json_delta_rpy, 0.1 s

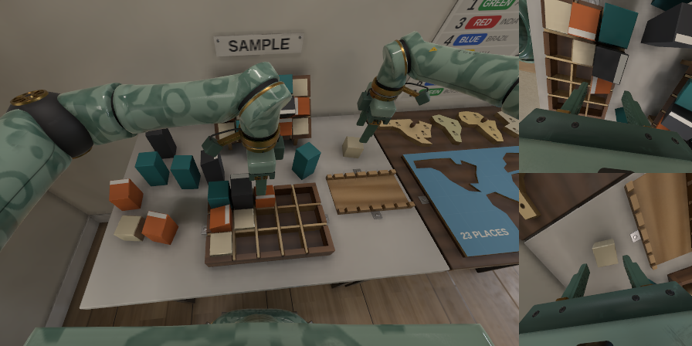R 620 -308 101, 1 0 -100, -99 16 -1, 61. L 430 -3 139, 1 0 -100, 100 8 1, 62. Base. Camera 169 -1 529, 57 0 -82, -1 -100 0

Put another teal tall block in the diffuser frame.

{"left": {"position": {"x": 7.7, "y": 20.2, "z": 10.8}}}
